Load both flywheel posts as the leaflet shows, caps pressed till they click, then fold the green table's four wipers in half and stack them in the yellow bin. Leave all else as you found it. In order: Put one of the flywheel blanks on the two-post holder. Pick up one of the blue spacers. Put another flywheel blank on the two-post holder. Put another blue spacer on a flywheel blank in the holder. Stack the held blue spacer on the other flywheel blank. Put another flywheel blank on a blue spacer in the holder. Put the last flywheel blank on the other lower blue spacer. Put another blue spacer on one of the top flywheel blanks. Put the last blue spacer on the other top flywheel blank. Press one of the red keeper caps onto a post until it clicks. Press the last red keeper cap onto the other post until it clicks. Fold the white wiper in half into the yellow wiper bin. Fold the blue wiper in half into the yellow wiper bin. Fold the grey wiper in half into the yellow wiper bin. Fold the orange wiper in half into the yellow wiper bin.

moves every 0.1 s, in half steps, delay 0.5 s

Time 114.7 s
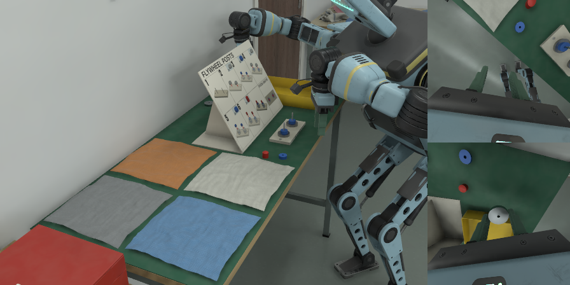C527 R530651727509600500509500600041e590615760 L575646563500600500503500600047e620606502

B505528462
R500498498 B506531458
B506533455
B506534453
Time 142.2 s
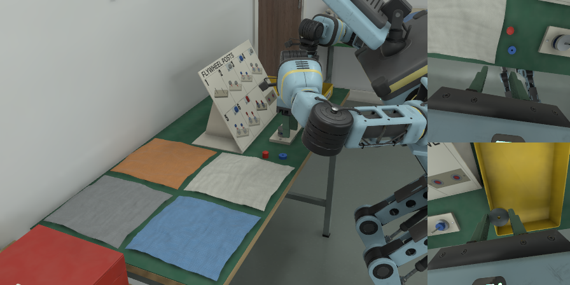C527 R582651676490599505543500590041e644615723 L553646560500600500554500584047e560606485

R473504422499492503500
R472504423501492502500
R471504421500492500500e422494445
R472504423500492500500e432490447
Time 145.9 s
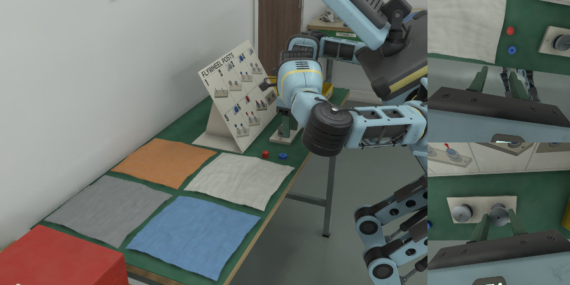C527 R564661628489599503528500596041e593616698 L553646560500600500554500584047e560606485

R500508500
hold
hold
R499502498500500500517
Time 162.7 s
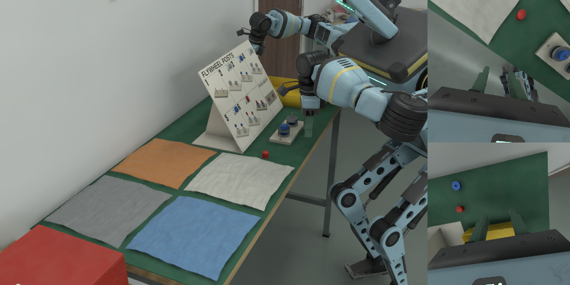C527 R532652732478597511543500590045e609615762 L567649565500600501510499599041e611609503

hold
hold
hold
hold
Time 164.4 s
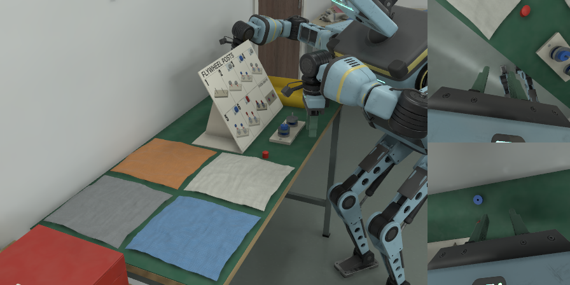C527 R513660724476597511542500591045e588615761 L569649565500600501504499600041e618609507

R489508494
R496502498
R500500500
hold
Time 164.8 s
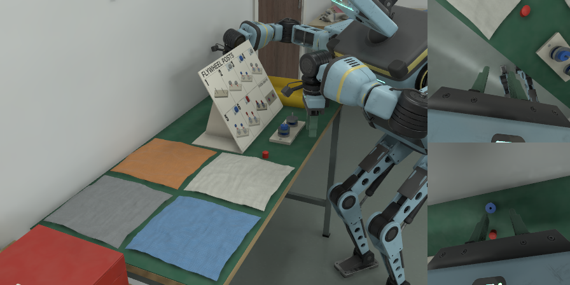C527 R504665719476596512545500589045e579617756 L569649565500600500504499600041e618609507

hold
R494508501
R488516500
R490518501
R496516499
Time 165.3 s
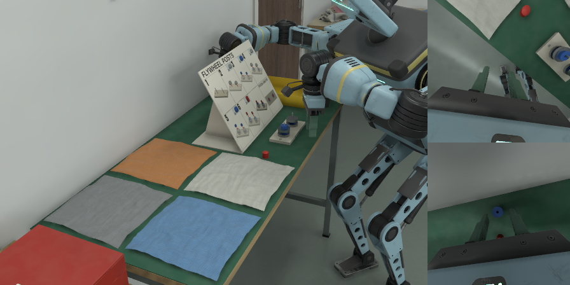C527 R501668717476596513547499588045e575618754 L569649565500600501504499600041e618609507

R500516500
R500514500
R500508500
hold
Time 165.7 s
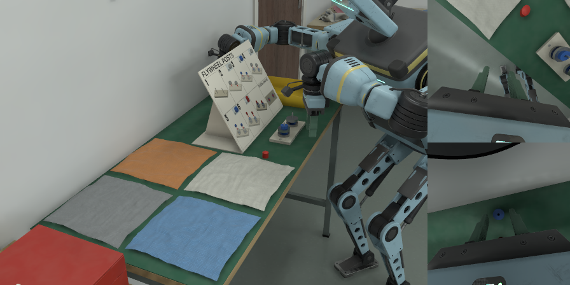C527 R499669717476596514547499588045e574618754 L569649565500600501504499600041e618609507

hold
hold
hold
R500500500498500500495
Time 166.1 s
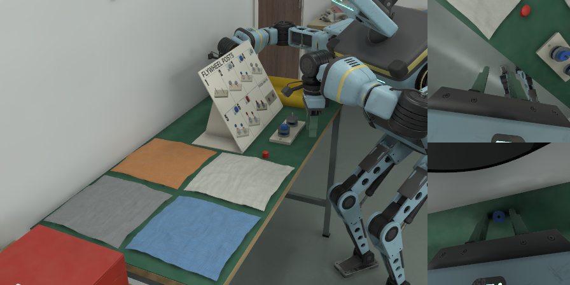C527 R499673718476596514547499588045e574618754 L569649565500600501504499600041e618609507

hold
R500500500500500500495
hold
R500500500500500500495
R500500500
R500500500500500500495
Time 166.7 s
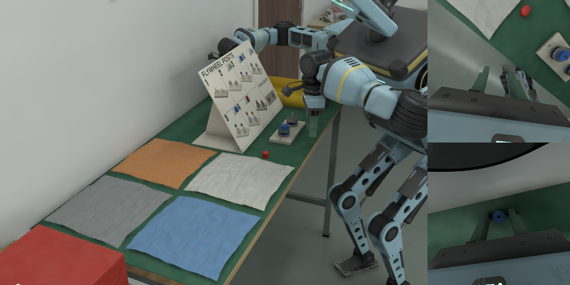C527 R499673718476596513547500588040e574618754 L569649565500600501504499600041e618609507

hold
R500500500500500500495
hold
R500500500500500500495
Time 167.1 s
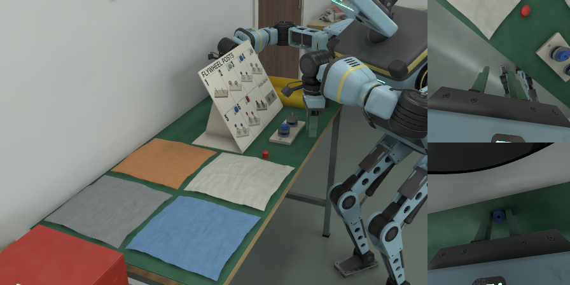C527 R499673718476596513547500588030e574618754 L569649565500600501504499600041e618609507

R500500500500500500504
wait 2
R502492500
R508482503500500502500
R517470506500498502500
R525464509500494500500
R538462515500486500500
R552462523500480500500
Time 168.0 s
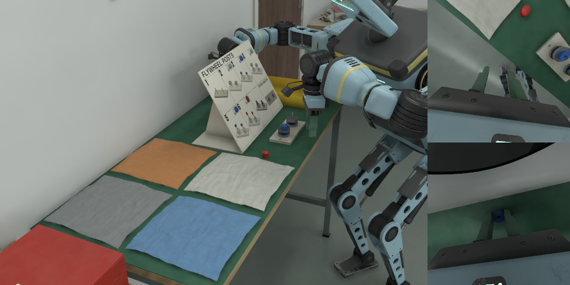C527 R499673718476596513547500588025e574618754 L569649565500600501504499600041e618609507

R557462526500476500500
R559462524500474498500e563498528
R557462524500476498500
R555464525500478500500
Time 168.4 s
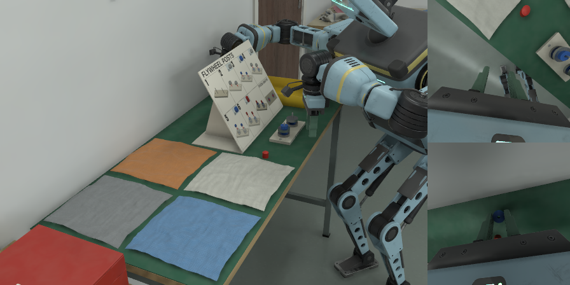C527 R502667719475596512545500589025e578617756 L569649565500600501504499600041e618609507

R546470520500482500500
R532478514500486498500
R515490506
hold
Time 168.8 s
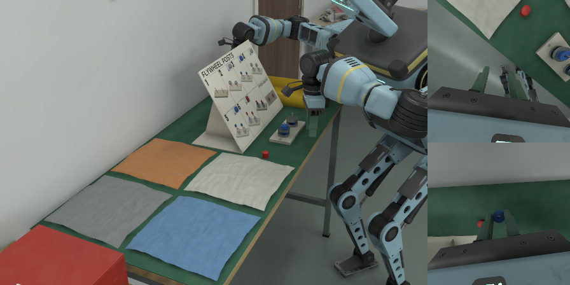C527 R515659724473596508529500596025e591615762 L569649565500600501504499600041e618609507

R500500500500500500500
hold
hold
B500503497
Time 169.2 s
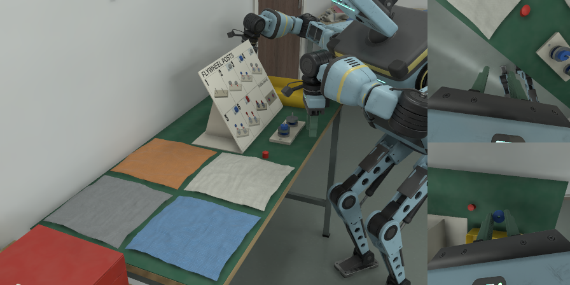C527 R525652728472596504515500599025e602615765 L569648565500600501504499600041e618609507

B501507491
B502512484
B503516479
B504520473
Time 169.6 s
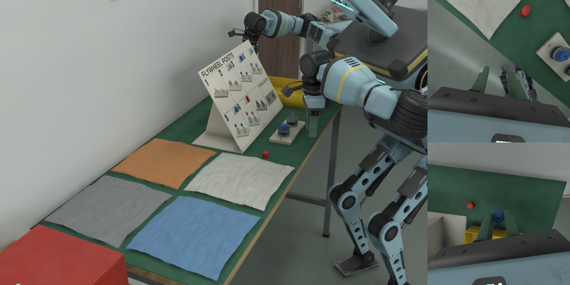C527 R525651728472596504514500599025e603615766 L569649565500600501504499600041e618609507

B505524468
B505528463
B506531460
B506533457
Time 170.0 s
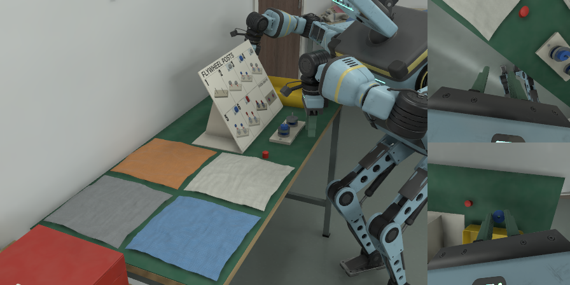C527 R528652729472596505516500599025e607615764 L568648565500600500507500600041e615609505

B507535454
B507536453
B507536452
B507536452
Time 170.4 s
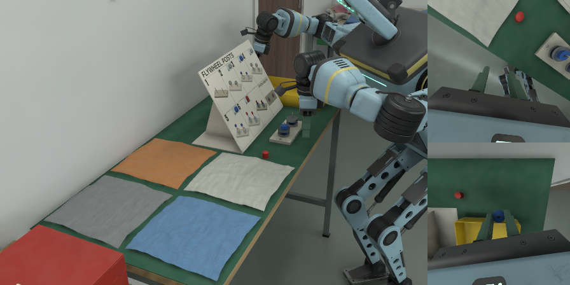C527 R538652731473596507524500597025e622615759 L565648565500600500515500599041e605609500

B508535453
B507534455
B506532458
B506529461
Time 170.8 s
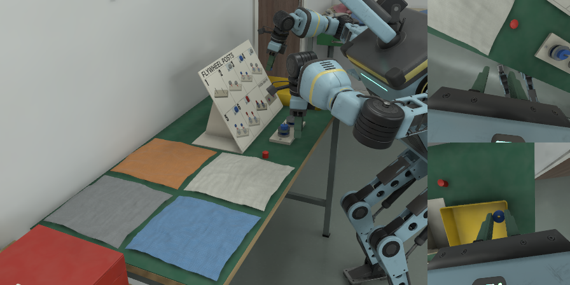C527 R556652732474596510537500593025e643615749 L559648564500600500528500596041e590609495

B505526465
B504523470
B503519475
B503514481
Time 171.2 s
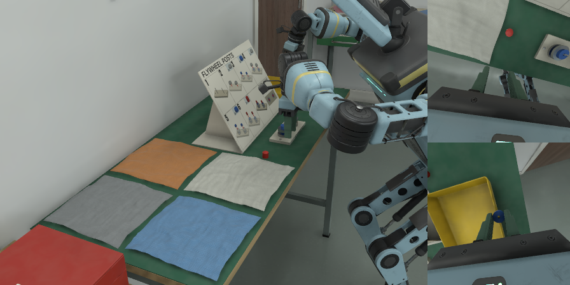C527 R577651731476596515552500585025e663615735 L553649564501600500543499590041e574609491

B502510487
B501505493
hold
hold
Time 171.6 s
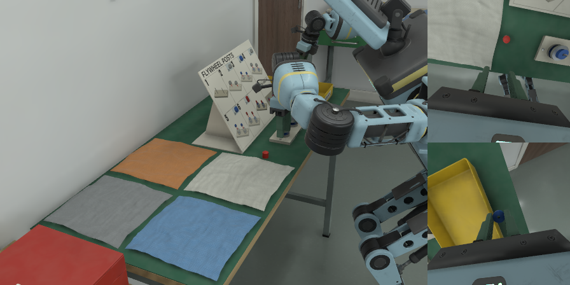C527 R589651729478596517560500580025e677615723 L549649565501600500552499585041e561609490

hold
hold
hold
R494500483500498500500
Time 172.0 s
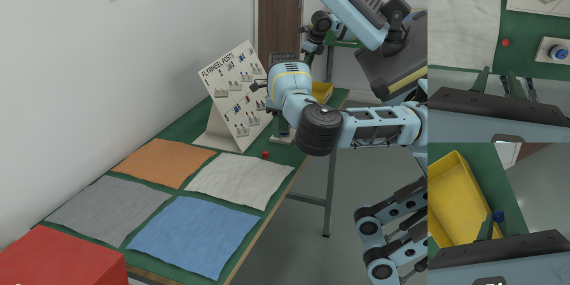C527 R595651727479596518564500576025e682615717 L546649566501600500557499582041e556609491

R488500464500494500500
R480498443500492500500
R476498425500490500500
R474498420500488500500
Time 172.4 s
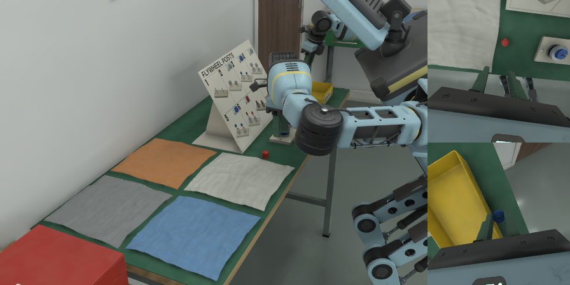C527 R596652727479596518564500576025e682615718 L546649566501600500556499583041e556609491

R474498420500488500500
R472500420500488500500
R472500420500488500500
R474498420499488498500
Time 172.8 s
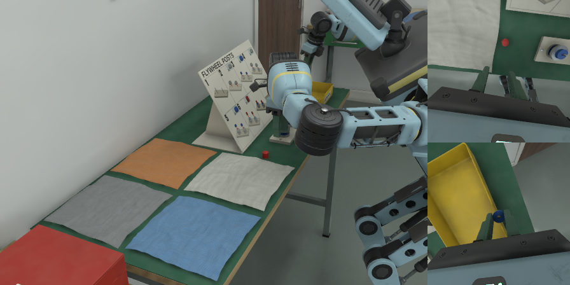C527 R593651720478596517562500579025e679615718 L546649566501600500556499583041e556609491

R473498418498488501500
R471500419498488501500
R472498420500488500500
R475500421500488500500e412496495
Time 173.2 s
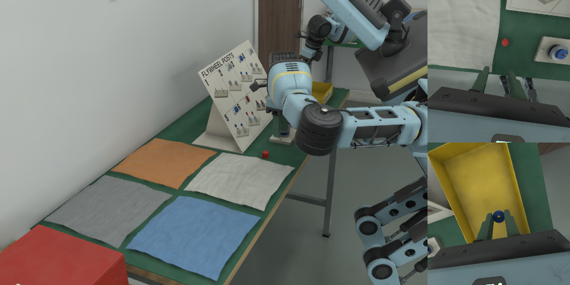C527 R587651702476596516554499584025e669614721 L546649566501600500557500583041e556609491

R477502421500490500500
R478502418500492500500
R478506418500492500500
R476506419500492500500
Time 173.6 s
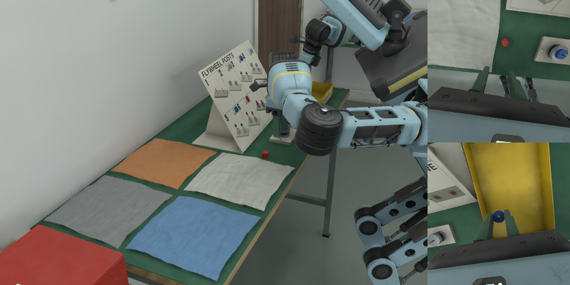C527 R581651684475596513546500589025e652615723 L546649566500600500557500583041e556609491

R478504418500494500500
R478504418498494501500e410496453
R478504418498492501500e417492450
R478504420500492500500
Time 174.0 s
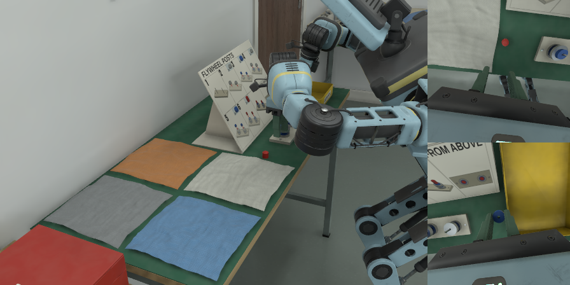C527 R576651668475596511540500592025e632615720 L546649566500600500557500583041e556609491

R479504421501492502500e427484441
R483504435e447474452
R488502455498496501500e467482467
R494502477
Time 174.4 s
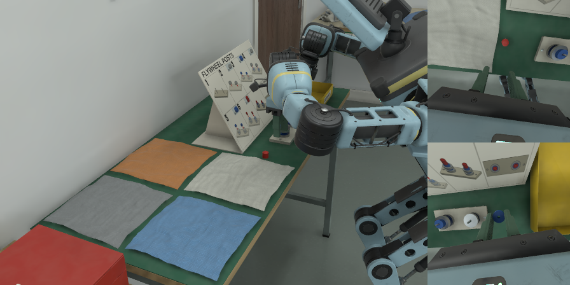C527 R570652647474596510535500594025e611615712 L546649566501600500557500583041e556609491

hold
hold
hold
hold
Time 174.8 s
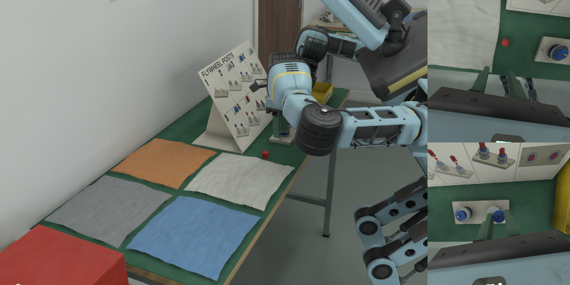C527 R565653631474596509530499595025e595612700 L546649566501600500556499583041e556609491

R498506501
R499512503
R499514503
R499514503
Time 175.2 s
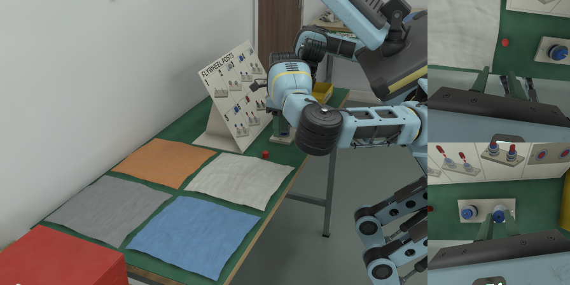C527 R565654628473596508529500596025e593611698 L546648566500600500557499582041e556609491

hold
R500502500
hold
hold
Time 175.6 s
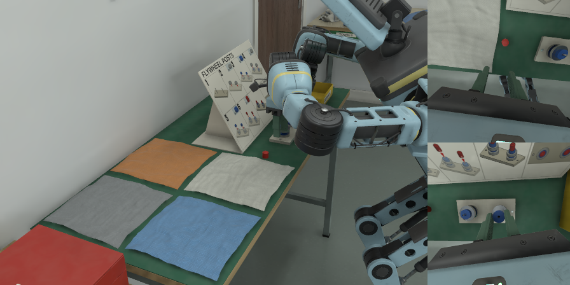C527 R564655628473596508529500596025e593612698 L546649566501600500557499582041e556609491

hold
R500504500
R500506500
R500508500
R500510500
R500510500
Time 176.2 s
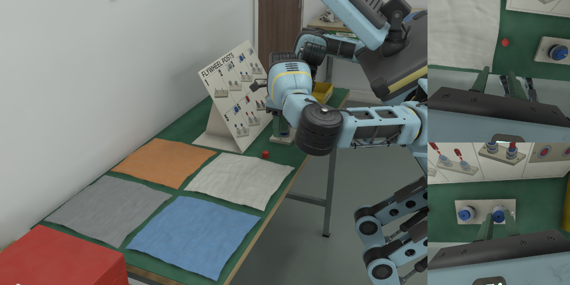C527 R564657628473596508529500596025e593613698 L546649566501600500557499583041e556609491

R500512500
R497512499
R497510499
hold
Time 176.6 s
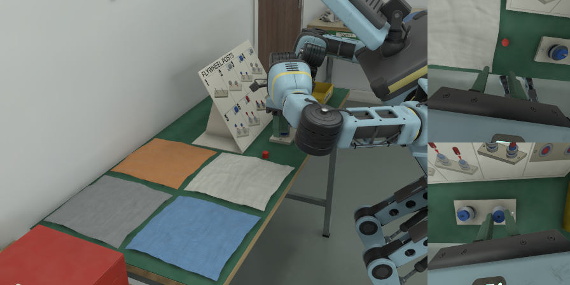C527 R564658628473596508529500596025e593614698 L546649566501600500557499583041e556609491

hold
hold
R497504499
R497506499
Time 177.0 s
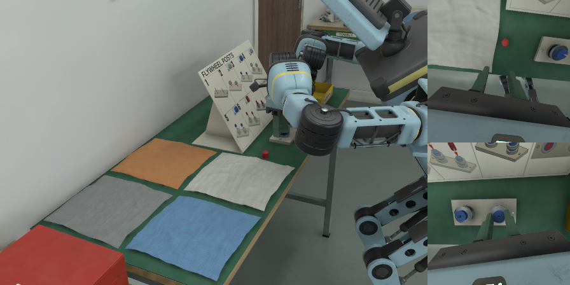C527 R565660628474596508529500596025e593615698 L546649566501600500557499582041e556609491

R497508499
R497508499
R497510499
R497508499
hold
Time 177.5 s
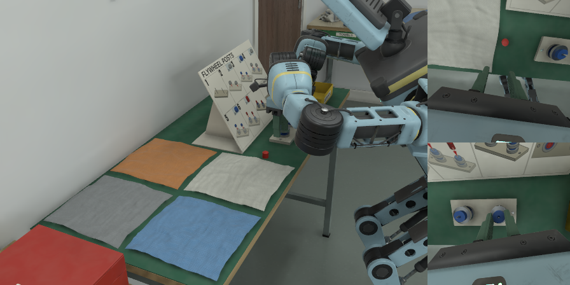C527 R565661628474596508529500596025e593615698 L546648566500600500557499582041e556609491

R499502498
hold
hold
R497500499500498500520
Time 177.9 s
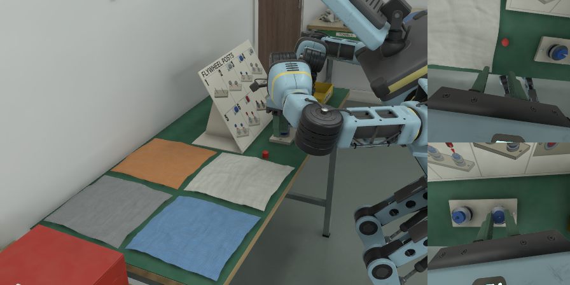C527 R565663628474596508529500596024e593616698 L546648566500600500557499583041e556609491

hold
R500500500500500500500
hold
R500500500
hold
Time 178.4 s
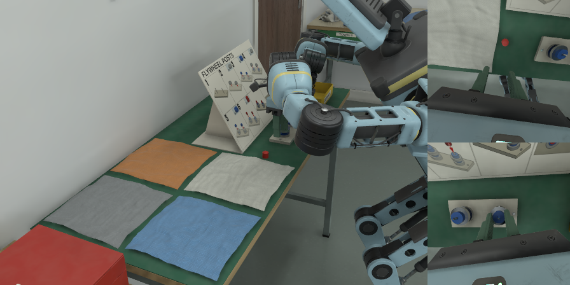C527 R565663628473596508529500596024e593617698 L546649566500600500557499583041e556609491

hold
hold
R502486499
R503470501
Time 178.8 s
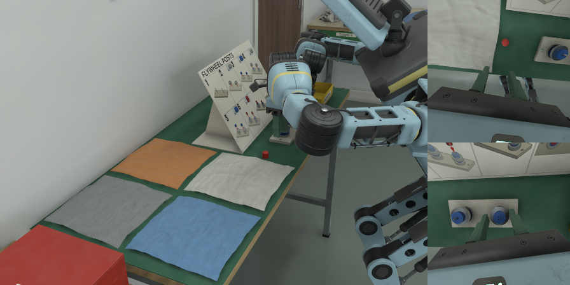C527 R564663628473596508528500596044e593617698 L546649566501600500557499583041e556609491

R506458508
R509454520500500496500
R513462547498500492500e541480536
R516474572498500490500e568486557
R521484583497500488500
R522488582498500490500
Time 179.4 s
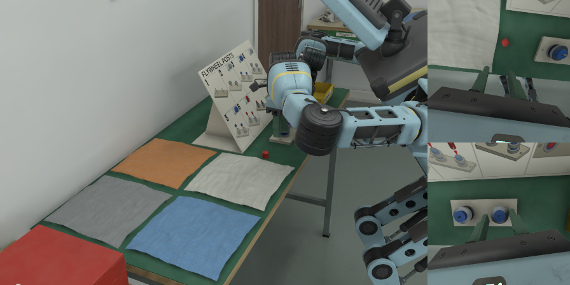C527 R565660628473596508528500596044e593615698 L546649566501600500557499583041e556609491

R524494581498498490500
R526496580498496492500
R527500582498496492500
R527500582498496492497
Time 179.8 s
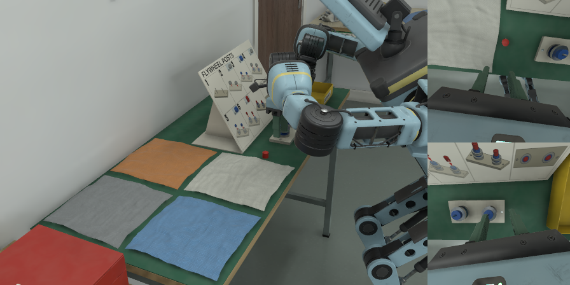C527 R567653636477597507528500596044e602611706 L546649566501600500557499583041e556609491

R527498582498498492500 L495506504
R529498581498498492500 L489514509
R529500581499496494500 L483520515
R531502581499496494500 L479526521
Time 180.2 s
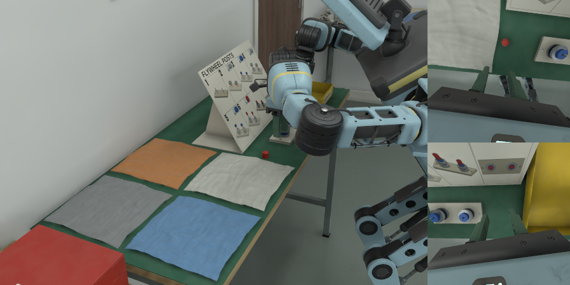C527 R572650654484599504527500596044e621613716 L546649566501600500557499583041e556609491

R532502580 L475528522500498500500
R532502578500498496500 L475528522
R531502581499498494500 L476528520
R531502581499498494500 L476528520
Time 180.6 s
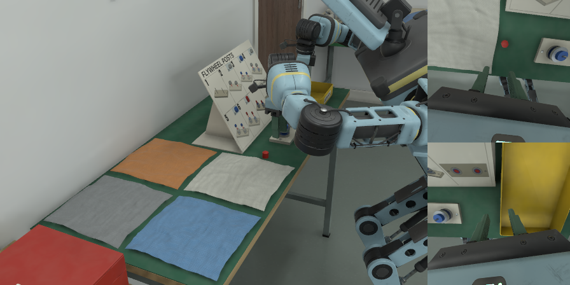C527 R578650672489599503525500597041e640614722 L546649566500600500556499583041e556610492

R532502580500498496500e549504497 L482522517
R532502580500498496500e544508495 L488516512
R532502578498498496500e539506493 L494508505
R531502576498498496500e528502494
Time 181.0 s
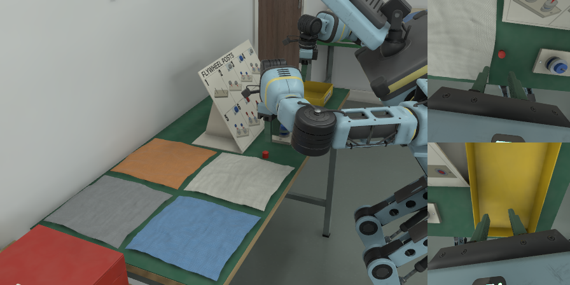C527 R586650692493600502522500598041e656615723 L540656571501600500556499583041e554613496

R525502563500498496500
R516502545
R508502523501500497500
R503500505
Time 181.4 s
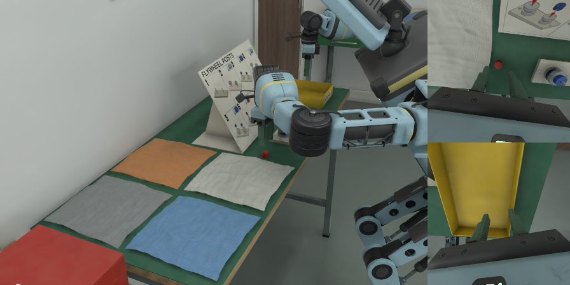C527 R593651710497600501520500598041e667615721 L536661575501600500556499583041e553615500

hold
hold
hold
L500514500498500501495
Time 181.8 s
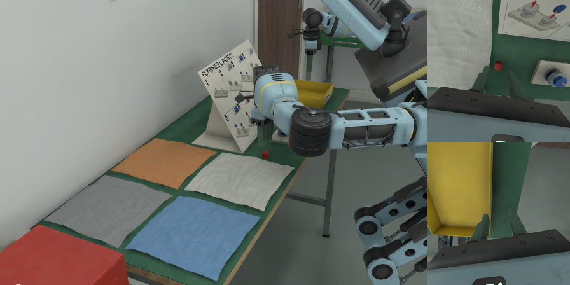C527 R599651724500600500519500598041e672616720 L536661575501600500556499583041e553615501

L500530500
L502536499
L501534497
L499528498
L500522500
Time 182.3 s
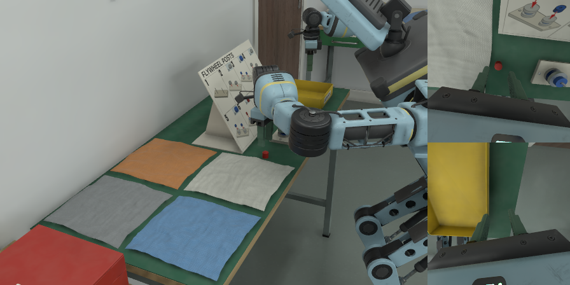C527 R599651725500600500519500598041e672616720 L536661575501600500556499583041e553615501

L500520500500500500497
L500518500
L500512500
hold
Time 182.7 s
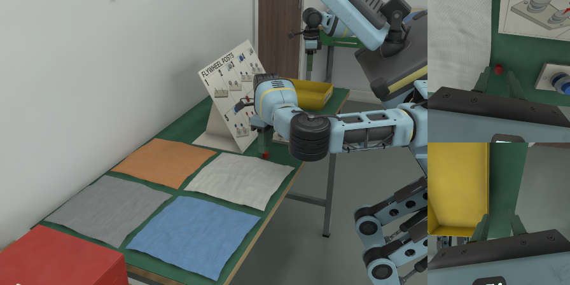C527 R599651725500600500519500598041e672616720 L536668575500600500556500583036e553619500

L500500500
hold
hold
L500500500500500500467
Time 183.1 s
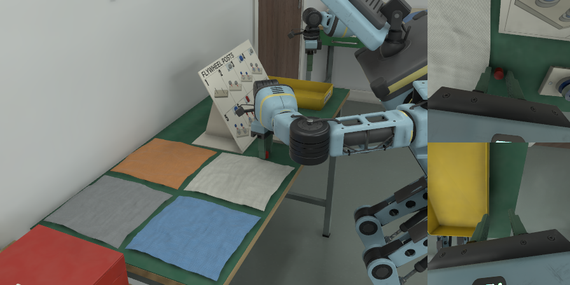C527 R599651725500600500519500598041e672616720 L536673575500600499556500583033e554621500

hold
hold
hold
hold
hold
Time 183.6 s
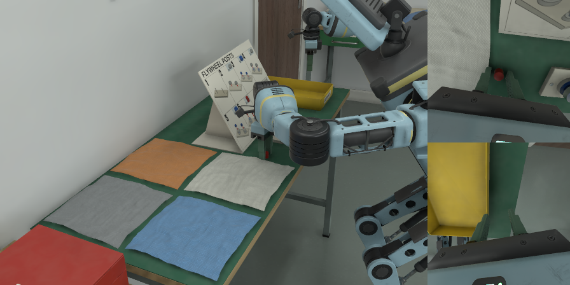C527 R599651725500600500519500598041e672616720 L536673575500600499556500583031e554622500

L501488502
L502472504
L503456507
L509448514
L519452531
L529460548
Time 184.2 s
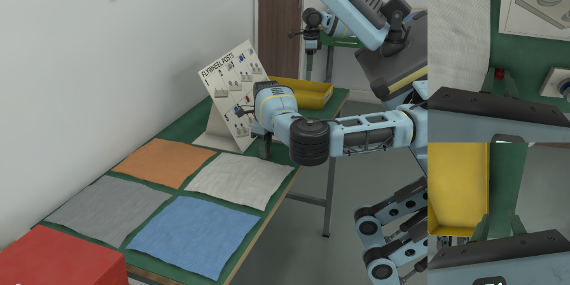C527 R599651725500600500519500598041e672616720 L536673575500600499556500583019e554622500

L535466557
L537466560502500499500e498474554
L537470562
L537478562
